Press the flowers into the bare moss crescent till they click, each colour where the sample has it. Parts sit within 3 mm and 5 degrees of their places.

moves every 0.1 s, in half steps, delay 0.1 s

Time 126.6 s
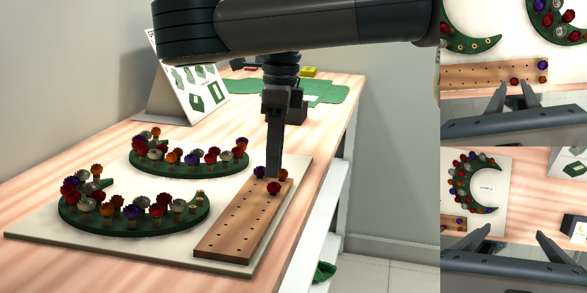C515 R532553642500600500530500595128e599483694 L531594544500600500521500598040e493517469

hold
hold
L500518498
L500534498
L501542496
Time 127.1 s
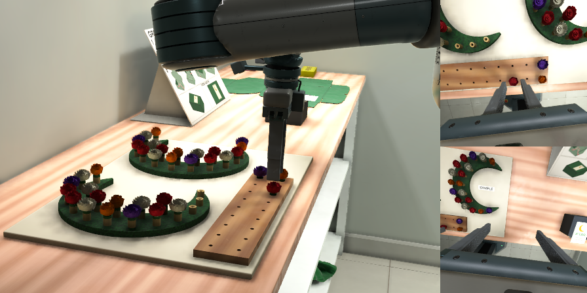C515 R532553642500600500530500595128e599483694 L531595544500600500521500598040e493519469

L501536498
L501522498
hold
hold
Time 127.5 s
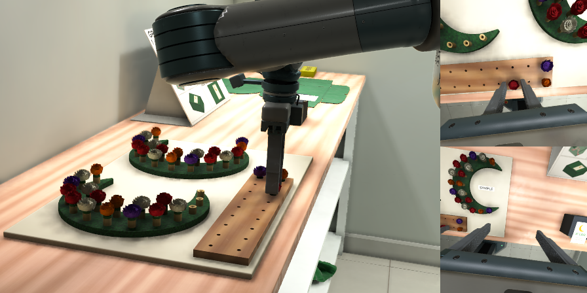C515 R532553642500600500530500595128e599483694 L531602544500600500521500598040e494524469

L501498498500500500460
hold
hold
hold
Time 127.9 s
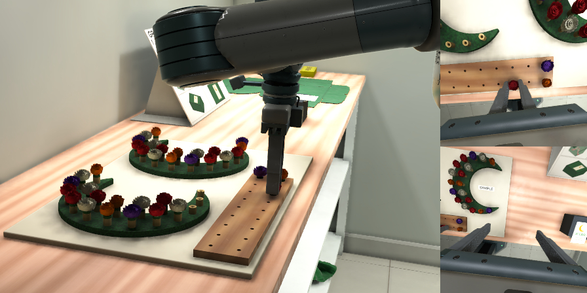C515 R532553642500600500530500595128e599483694 L531602544500600500521500598026e494524469

L501496498
L501482498
L501466498
L501446498
L499436496500498500500e493452498
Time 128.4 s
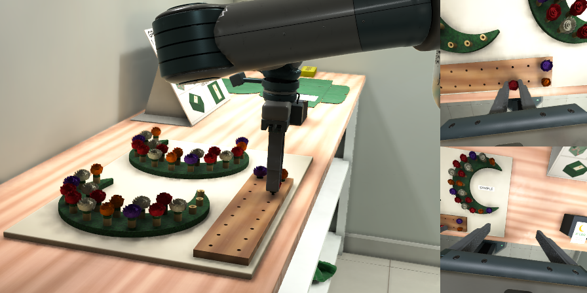C515 R532553642500600500530500595128e599483694 L531600544500600500521500598025e493523469

L484432486500488500500e495444479
L463438470500476500500e501448456
L438452452500466500500
L420470438500464500500
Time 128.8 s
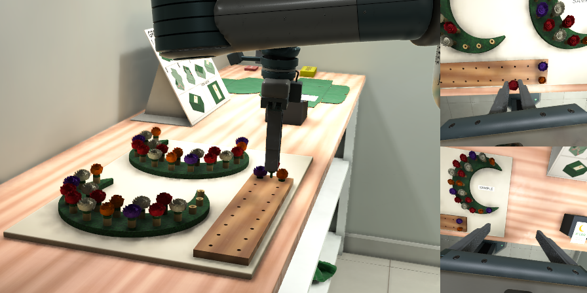C515 R532553642500600499530500595128e599483694 L528589542500600500515500599025e493514466

L407484429500462500500
L404494425500464500500
L402498426500462500500
L405500429500464502500
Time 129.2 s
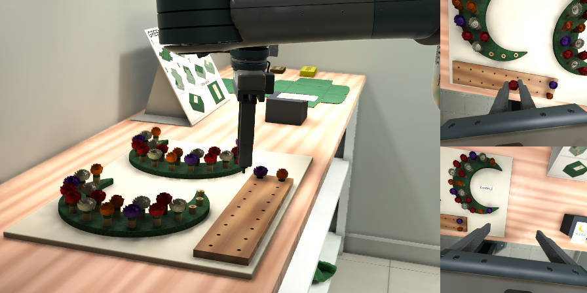C515 R532553642500600500530500595128e599483694 L515585533500600500496500600025e496510448

L414498438499462502500
L428498444499464502500
L446498458499468502500
L463498470500474502500
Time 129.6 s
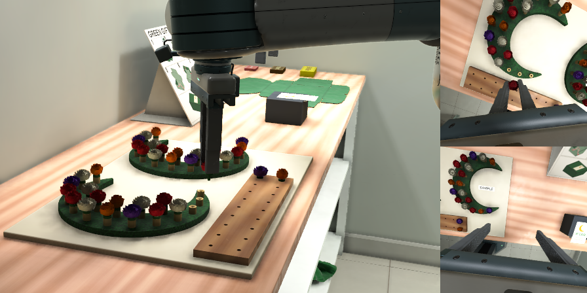C515 R532553642500600500530500595128e599483694 L498585520500600500471500596025e501510436

L479498483500484500500
L492498492500492500500
hold
hold
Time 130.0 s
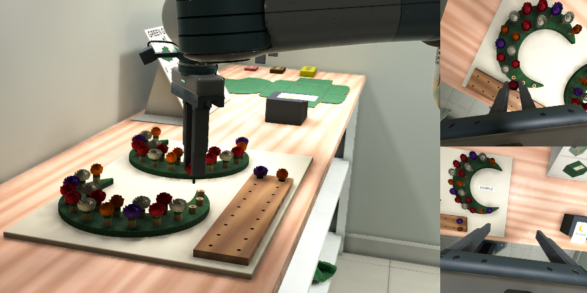C515 R532553642500600500530500595128e599483694 L493585516500600500460500592025e503510432

L502524500e498506507
L504546499
L504558499
L502554500
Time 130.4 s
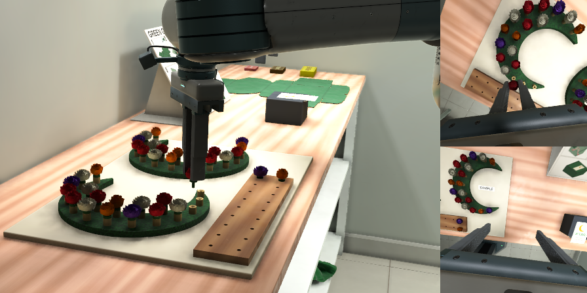C515 R532553642500600500530500595128e599483694 L493589516500600500460500592025e503511433

L502544500
L501536498
L502532500
L502530500
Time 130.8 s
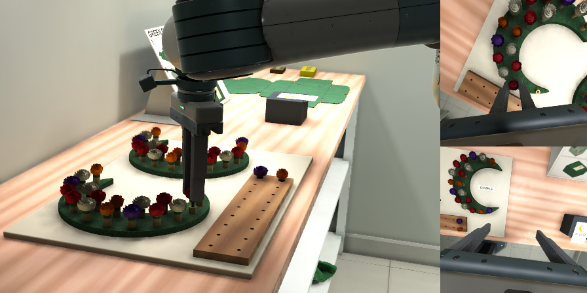C515 R532553642500600500530500595128e599483694 L493597516500600500460500592025e503515433

L502522500
hold
L501508498
L501496498
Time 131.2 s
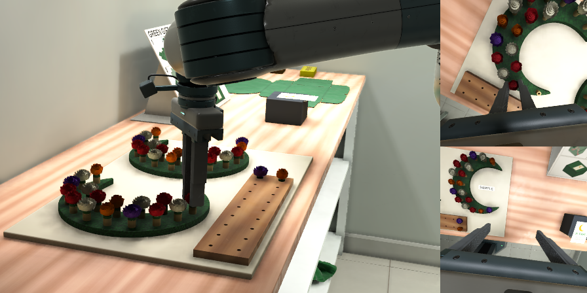C515 R533552642500600500530500595128e599482694 L493599516499600500460500592025e503517433

L503494497
hold
hold
L502494500
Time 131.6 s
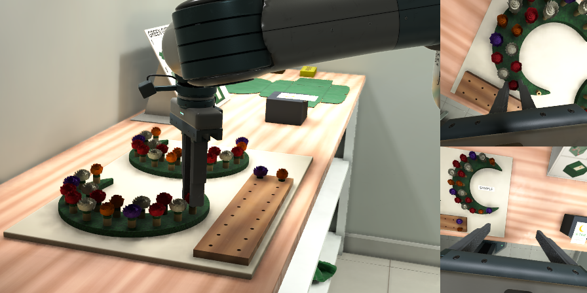C515 R532553642500600500530500595128e599483694 L493599516500600500460500592025e503517433

hold
L502496500500500500515
hold
hold
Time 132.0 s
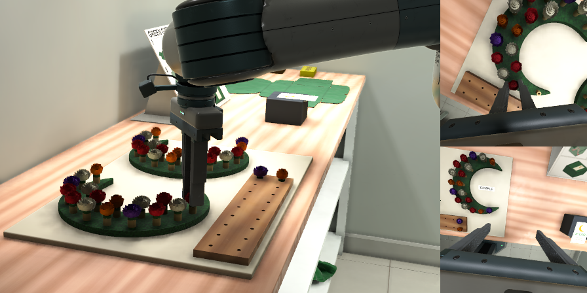C515 R532553642500600500530500595128e599483694 L493599516500600500460500592034e503517433

hold
L502496500
L504478501
L510460508
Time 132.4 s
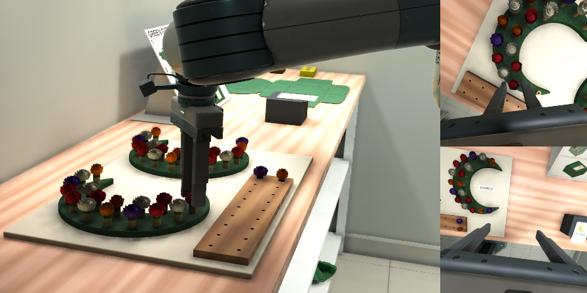C515 R532553642500600500530500595128e599483694 L493598516500600500460500592040e503516433

L528452528
L551456553
L571470577e467490579
L583484590
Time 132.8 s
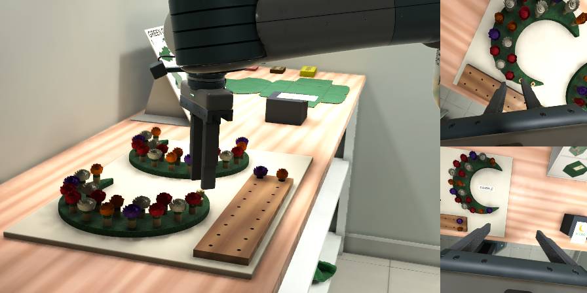C515 R532553642500600500530500595128e599483694 L498591522500600500460500592040e501514436

L591494596
L593498598
L594498600
L593498598
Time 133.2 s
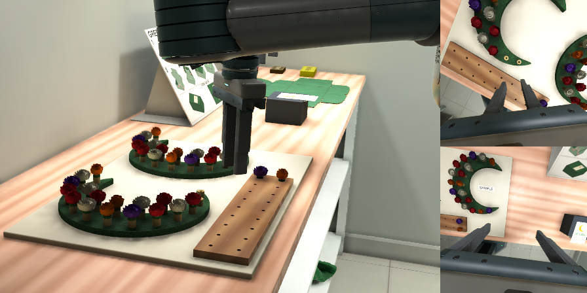C515 R532553642500600500530500595128e599482694 L513590539500600500460500592040e495514454

L593500598e487516635
L591500596e494512636
L583506588
L571512575
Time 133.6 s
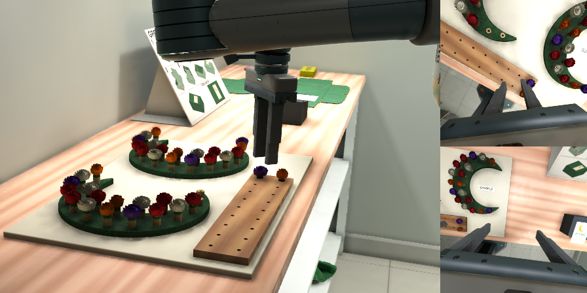C515 R532553642500600500530500595128e599482694 L529590556500600500460500592040e492517477

L550520551
L532526529
L515522511
hold
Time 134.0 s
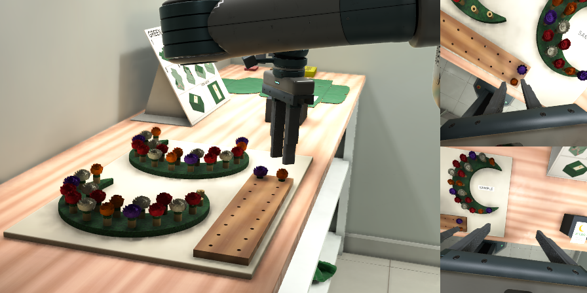C515 R532553642500600500530500595128e599483694 L537594565500600500460500592040e493521493

hold
hold
hold
L501516498
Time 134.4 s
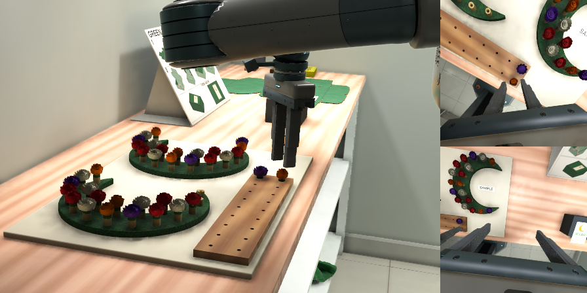C515 R532553642500600500530500595128e599483694 L537595565500600500460500592040e494522493

L501534498
L501542498
L501536498
L501522498
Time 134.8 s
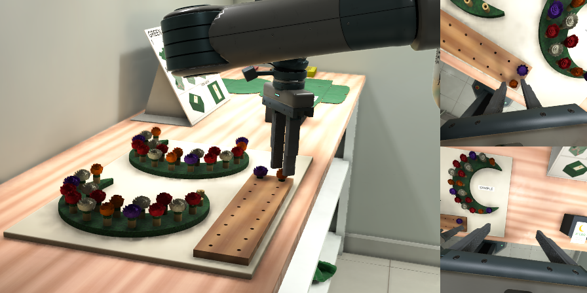C515 R532553642500600500530500595128e599483694 L537600565500600500460500592040e494525493

hold
hold
L501498498500500500460
hold
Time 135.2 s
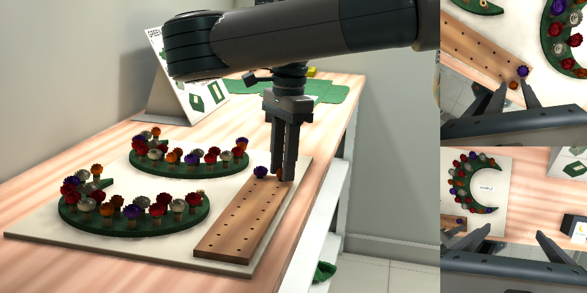C515 R532553642500600500530500595128e599483694 L537602565500600500460500592040e495527493

hold
hold
L501496498
L501482498
L501464498
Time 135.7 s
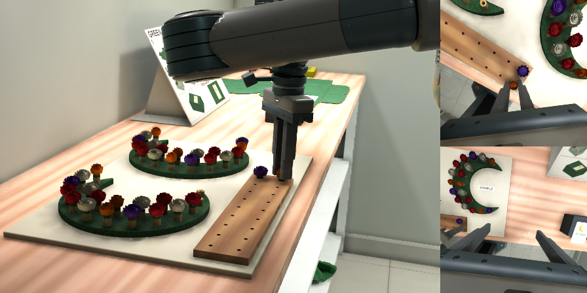C515 R532553642500600500530500595128e599483694 L537602565500600500460500592022e495527493

L501446498
L499436496
L485434483500494500500
L466436465500490500500
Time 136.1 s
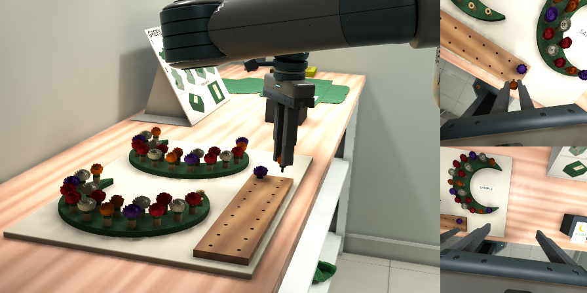C515 R532553642500600500530500595128e599483694 L537593565500600500460500592022e494522493

L444452444500486500500
L428470428500484500500
L419486418500484500500
L415494417500484500500e505486383
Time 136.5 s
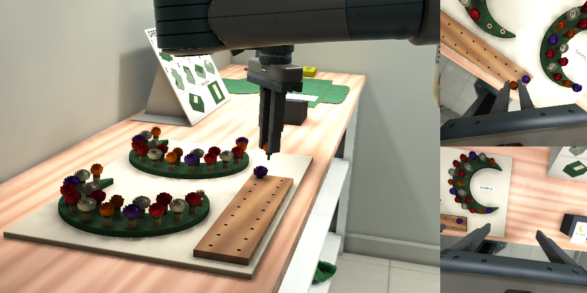C515 R532553642500600500530500595128e599483694 L527586556500600500452500588022e492516481

L415496417500484500500e510484388
L415498417498484500500
L414498415498484500500
L416498416500484500500
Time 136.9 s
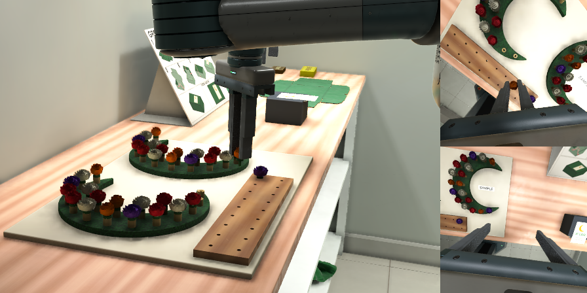C515 R532553642500600500530500595128e599483694 L512585542500600500444500583022e493513461

L425498424500484502500
L436500436500484502500
L453500452499486502500
L467500467498490500500
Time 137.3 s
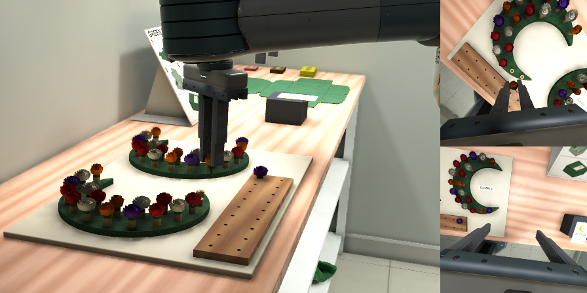C515 R532553642500600500530500595128e599483694 L499585529500600500436500577022e497512446

L480498480
hold
hold
hold
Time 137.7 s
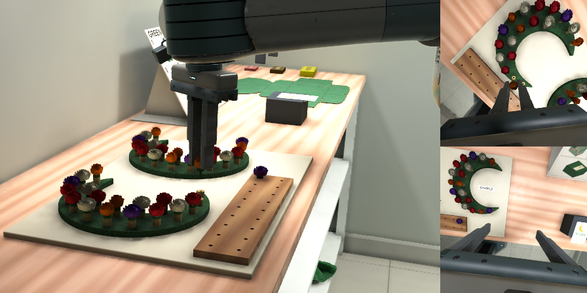C515 R532553642500600500530500595128e599483694 L495585526500600500434500575022e499512442

L504524499
L504546499
L504558499
L501552498e502528501
L501544498e502520500
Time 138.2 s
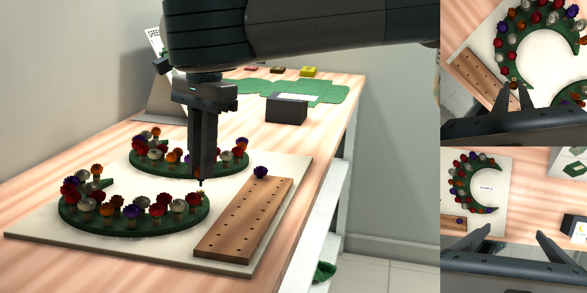C515 R532553642500600500530500595128e599483694 L496591526500600499434501575022e499516442

L502538500
L502534500
L502530500
L502522500
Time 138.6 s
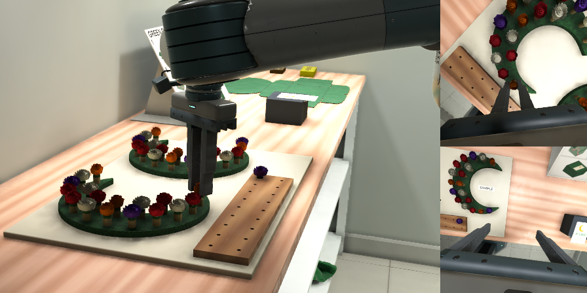C515 R532553642500600500530500595128e599483694 L496599526500600499434500575022e499519442

L502518500
L503508497502498500500
L503496497
L503494497
